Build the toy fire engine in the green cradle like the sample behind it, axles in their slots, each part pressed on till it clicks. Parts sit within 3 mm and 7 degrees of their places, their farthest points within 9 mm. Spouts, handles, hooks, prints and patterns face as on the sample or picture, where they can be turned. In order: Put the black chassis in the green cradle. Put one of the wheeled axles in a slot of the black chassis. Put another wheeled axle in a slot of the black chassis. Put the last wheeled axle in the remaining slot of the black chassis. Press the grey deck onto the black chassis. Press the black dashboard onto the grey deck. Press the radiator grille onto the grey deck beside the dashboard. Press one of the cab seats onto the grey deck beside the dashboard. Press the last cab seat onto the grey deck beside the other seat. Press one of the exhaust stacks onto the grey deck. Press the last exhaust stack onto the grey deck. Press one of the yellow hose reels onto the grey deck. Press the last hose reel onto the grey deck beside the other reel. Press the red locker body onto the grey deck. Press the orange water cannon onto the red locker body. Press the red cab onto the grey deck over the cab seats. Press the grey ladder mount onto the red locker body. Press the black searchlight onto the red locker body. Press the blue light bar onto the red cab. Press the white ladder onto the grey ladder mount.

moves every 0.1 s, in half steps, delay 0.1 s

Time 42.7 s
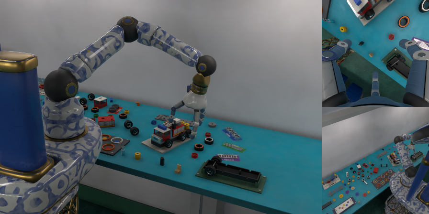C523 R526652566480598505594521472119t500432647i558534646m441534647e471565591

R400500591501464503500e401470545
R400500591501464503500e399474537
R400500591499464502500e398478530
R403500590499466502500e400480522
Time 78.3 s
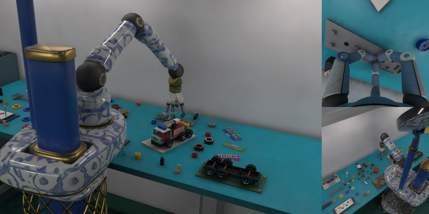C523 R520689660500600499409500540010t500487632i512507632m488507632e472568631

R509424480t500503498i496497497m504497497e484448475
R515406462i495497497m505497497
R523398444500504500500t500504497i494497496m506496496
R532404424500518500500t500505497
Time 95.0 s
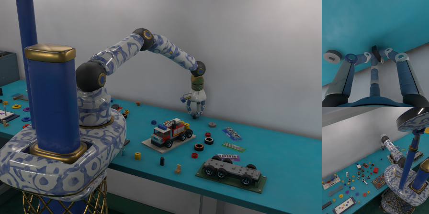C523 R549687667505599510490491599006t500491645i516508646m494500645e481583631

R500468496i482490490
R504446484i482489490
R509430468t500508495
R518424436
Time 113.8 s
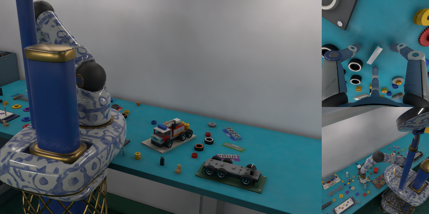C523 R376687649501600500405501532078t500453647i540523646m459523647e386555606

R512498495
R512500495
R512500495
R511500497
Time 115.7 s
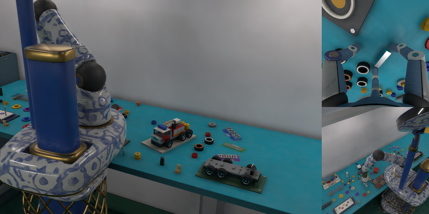C523 R382687647501600500406501533076t500454647i540523646m460523647e389553607

Rt500505500i496498500m504497500
Rt500500501i499499500m501499500
Rt500504499i494496499m506496499
Rt500502500i498499500m502499500
Rt500504499i496498499m504498499
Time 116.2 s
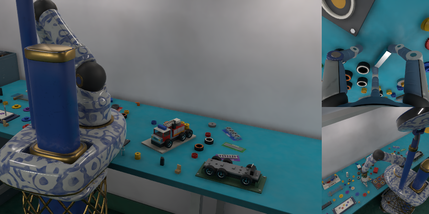C523 R382687647501600500406501533066t500459647i536521646m464520646e389553607

Rt500507499i490495498m510495498
Rt500512497i484491495m516491495
Rt500498501i499501501m501501501
hold
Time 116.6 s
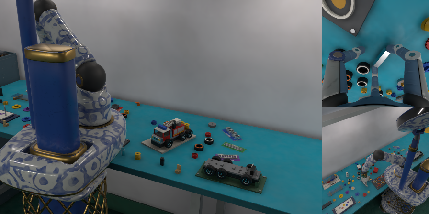C523 R382687647501600500406501533056t500467645i534517646m466516646e389553607

Ri500505501m500505501
Ri499503500m501504500
hold
R500492500i498501500
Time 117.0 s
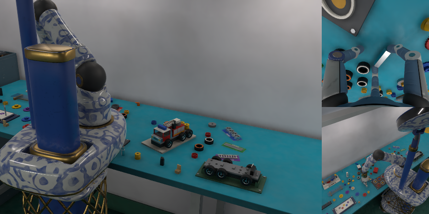C523 R382687647501600500406501533063t500461647i535520647m465520647e389553607

R501478498m502501500
R503458499m502500500
R504436500i497500500
R515414506i497499500m503499500
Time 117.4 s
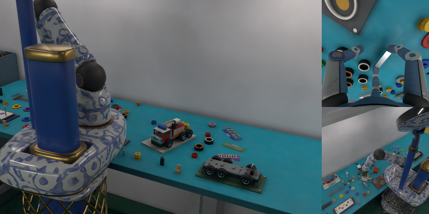C523 R382682647501600500406501533064t500461647i535521647m465522647e390550605

R540400514500500500500e542442459
R569402521500502500500i497498499m503498499e554444466
R591416526500504500500m503498499e560454479
R610436528498512499500m503498499e560464492
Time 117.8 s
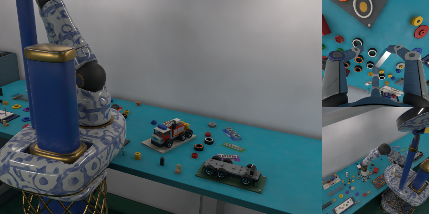C523 R390663649500600500406500534064t500461647i535521647m465521647e399538597

R620456527498520499500m503498499e553476505
R628476522498528499500i496499499e548486513
R632490515501538498500e542494519
R635498510501546498500e537498523
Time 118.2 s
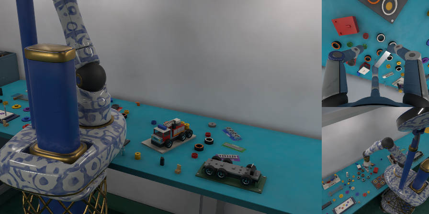C523 R414653654500600499411500546063t500461647i534520647m465519646e411532597

R634500503499552497500m504499500
R631500496498554499500
R632500490500556500500m505500500
R632500483501556498500m505500499e537508528
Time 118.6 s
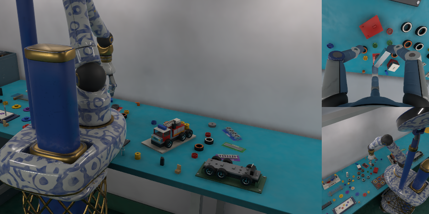C523 R442653655500600499433501575062t500461647i534519646m465519647e420532602

R630500477499556497500e534510529
R629500472499556497500e541512530
R629500467500556500500e546514528
R627500462501556498500e549518530
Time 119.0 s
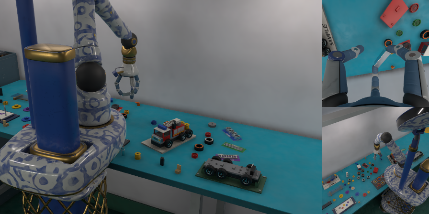C523 R469653651500600499469501595062t500461647i534519646m466519647e428534608

R626500456501556498500e553518528
R624500448499556497500m505500499e558520528
R621500445498556499500i495500500e559522526
R617500440500554500500e562524524
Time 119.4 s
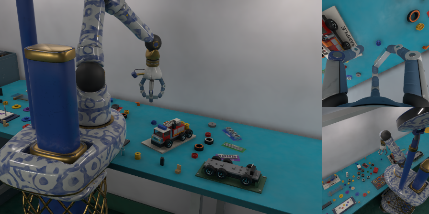C523 R496653641500600499510501600062t500461647i534519646m466519647e440537614

R615500434501556498500
R614498429501556498500
R609498426498556499500
R606500422498554499500e576534508
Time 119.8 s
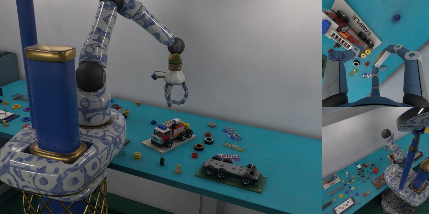C523 R520653628500600500549501587063t500461647i535520647m466520646e455543618

R602500418501556498500i494499499e577536502
R600500409501556498500e579536494
R597498406499556497500e581536486
R591498404498554499500i494498499m505500500e581536479
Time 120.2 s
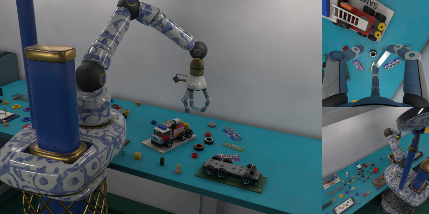C523 R542653610499600499580501560063t500461647i534520647m466520646e472550618

R587500400500556500500e583538471
R582500395501556498500e581540463
R578498390499556497500
R572498389498556499500
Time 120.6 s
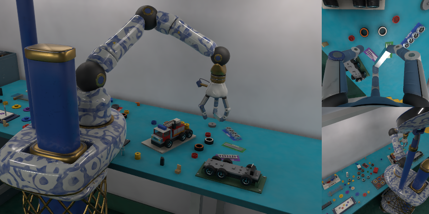C523 R561653589499600499597501524063t500461647i534519647m466520647e490559612

R567498386498554499500m506499499
R562500383501552498500
R556498380501548498500m506498499e564542428
R551502377499542497500
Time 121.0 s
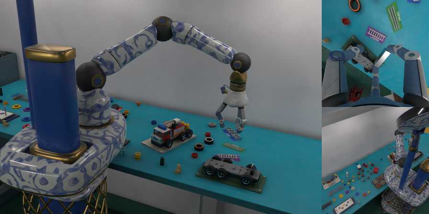C523 R575653565499600499599501484062t500461647i534519647m466520647e505567599

R547512377499532497500
R537526383499524497500
R528544398498514499500i494499498m506499498
R519558426498506499500
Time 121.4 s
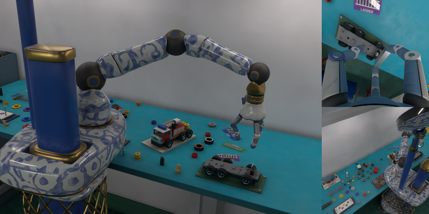C523 R584655540499600499592501460062t500461647i534519647m466520647e517576581

R512562454i494500498
R507556476
R502540492i494500499
R501524498501500498500
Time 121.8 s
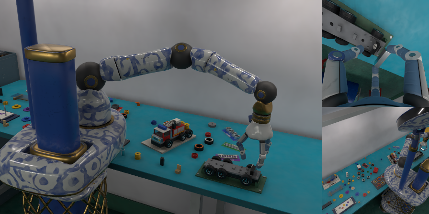C523 R587668529499600499590501457062t500461647i534519646m466520646e521585571

R499510502
hold
hold
Ri494499500
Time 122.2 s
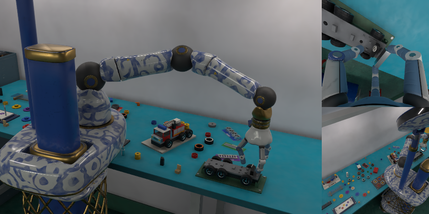C523 R587671528499600500590501457062t500461647i534520646m466520646e521586570

Rm507499500
R499502502i493499500
R497506501499502502500
R497510501
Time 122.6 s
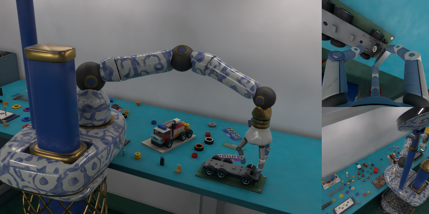C523 R587671529499600499590500457062t500461647i534520647m466519647e521586570

R497510501501502503500
R499508502e502514501
R499508502
R499512502m507499499
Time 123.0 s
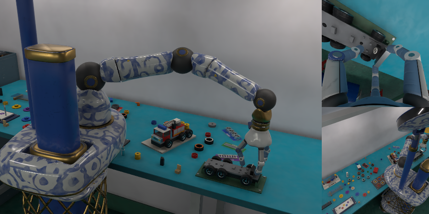C523 R587673529498600500590502456062t500461647i534520647m466519647e522588570

R498514499i493499498m507499498
R498516499
R500514500
R500508500
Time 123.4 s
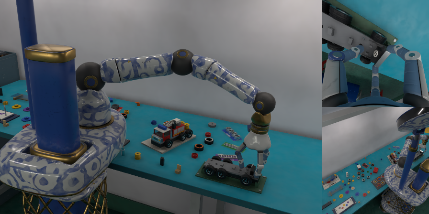C523 R586676529498600500590502456062t500461647i534520647m466519647e522590570

R500504500
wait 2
Rt500498500i495501499m505501499
Rt500493500i500504500m500504500
R500500500i501505500m498504500
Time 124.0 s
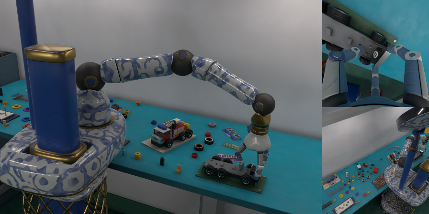C523 R586677529498600499590502456062t500461647i534519646m466519646e522591570

Ri502505500m498504500
Ri502504500m497503500
Ri502502500m497502500
Ri503500501m496500501
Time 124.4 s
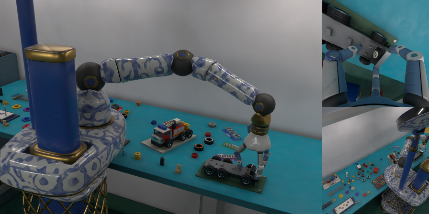C523 R587677529498600500590502456072t500454647i536524646m464523646e522591570

Ri503499501
Ri503498500m498499500
R500498500
hold
hold
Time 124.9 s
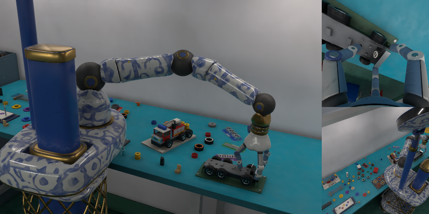C523 R587677529498600500590502456076t500454647i540523646m460523646e522591570

hold
R499492502
R499484502
R500478500
R500478500t500503500i497499500m502499500
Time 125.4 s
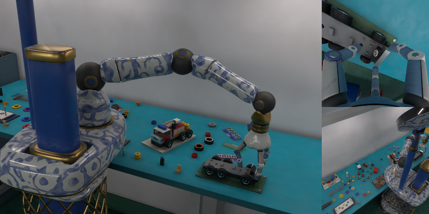C523 R586675529498600500590502456076t500454647i540523646m460523646e522590570

R500486500t500509500i493496500m507496500
R500494500t500512500i490494500m510494500
R501498498t500512500i490494500m510494500
Rt500513500i490494500m510494500
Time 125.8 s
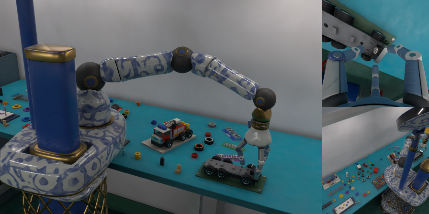C523 R587672529498600500590502456059t500463647i533519646m467519647e522588570

R501500498t500508500i490494500m510494500
R503500499498498499500t500506500i494497500m506497500
Rt500504500i496498500m504498500
R503500499t500503499i498499499m502499499
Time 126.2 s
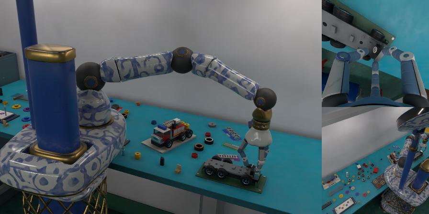C523 R587672528498600499590501457037t500474647i523513646m477514647e522588570

R501500498501500498500t500507497i493496497m507496497
R501500498t500501500i499500500m501499500
Rt500505498i494497498m506497498
R503498499498500499500t500508497i490495496m510494496
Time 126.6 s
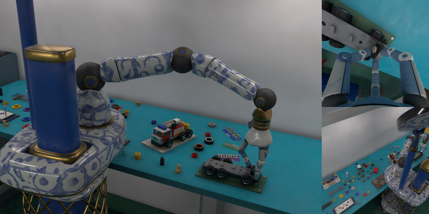C523 R587672528499600499590501457029t500478646i520511645m480511645e522588570

Rt500498501i501500501m499501501
hold
R500504500
R500508500t500497501
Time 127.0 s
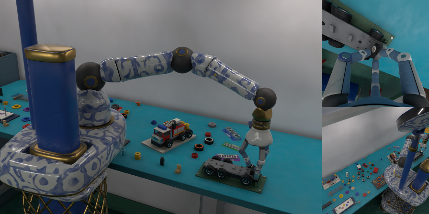C523 R588672528499600499590500457027t500478646i519511646m481511646e522588570

R500516500
R500522500
R500528500i501501501
R499534502
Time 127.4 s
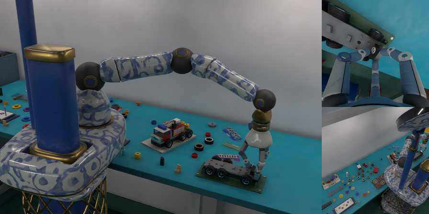C523 R588674528500600498590499457030t500476647i520510645m480511645e522589570

R497534501i501503502m499502502
Ri501504503
R497532501502500504500m499502504
Ri501504504m499503504
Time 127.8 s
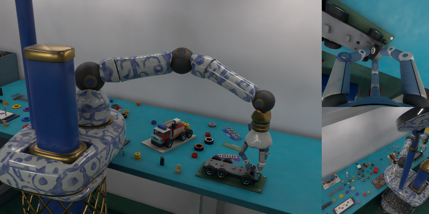C523 R588674528501600498590498457030t500476647i521510644m479511644e522589570

R497530501t500497500i504507504m496505504
R498518503i504508505
R498502503t500497500m494506505
R498472503i505508504m493506504
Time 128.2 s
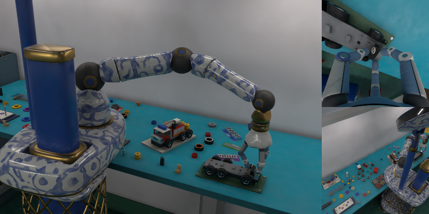C523 R588674528501600498590499457032t500474647i520511646m480512646e522589570

R497440510t500503500i501502502m499501502e493470512
R491414536t500505500i493494499m508495499e484452537
R482414568t500505500i492492498m509494498e474442559
R473438597499498502500t500505500i493494498m508494498e464444581
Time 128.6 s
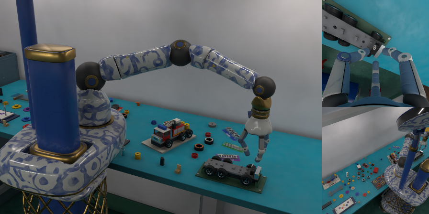C523 R587661533500600499590500457032t500477647i520513648m479513648e520582574

R463464614501496503500t500505500e455454592
R454486621501494503500t500502499i496497498m504497498e448462595
R449496623500492500500t500506498i491494496m509495496e445468593
R444500620500488500500t500502499i498499499m502499499
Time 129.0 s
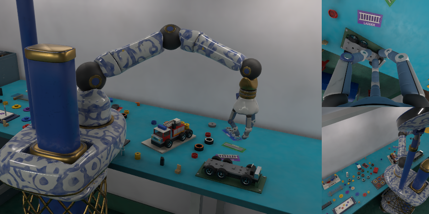C523 R579654556500600499592500460018t500481646i514508646m486508646e511572592

R438500617501486503500t500506498i494497497m506496497
R433502614501484503500t500499501i504503502m496503502
R430502612501480503500e425474568
R423500608501478503500e419474562
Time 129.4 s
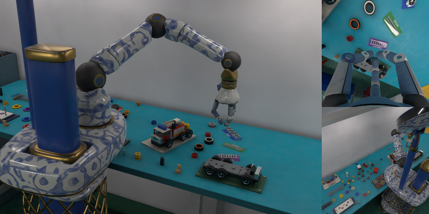C523 R565654581500600499595499470011t500485645i511506645m489506645e497565609

R420500604500478500500e415472553
R416500600500478500500e413472545
R414500596501478503500e412474538
R408500593501480503500e413474529
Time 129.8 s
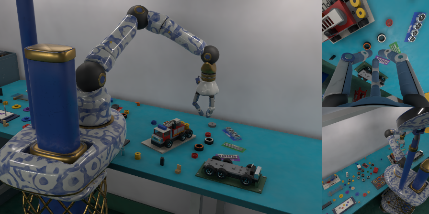C523 R548654602501600499599499486017t500483646i514508646m486509646e479559621

R406502589501480503500e409476522
R401500586499478502500e408476517
R398500582500478500500e407478510
R397500577502478501500e408480503
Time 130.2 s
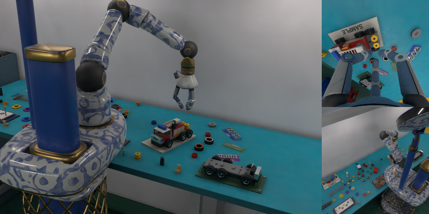C523 R528654621501600498600499502017t500483646i514508646m486509646e459553626

R393500575501478503500e410482497
R389500570499478502500e411482491
R387500565499478502500e412484485
R386500559501478503500e415486479
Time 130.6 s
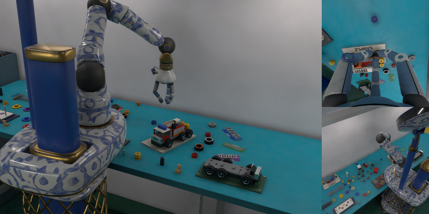C523 R505654637501600499598499518017t500483646i514508646m486509646e439549626

R384500558502478501500e417488476
R383500553502480501500e420488471
R378500548499480502500e424492468
R377500543499478502500e428494464
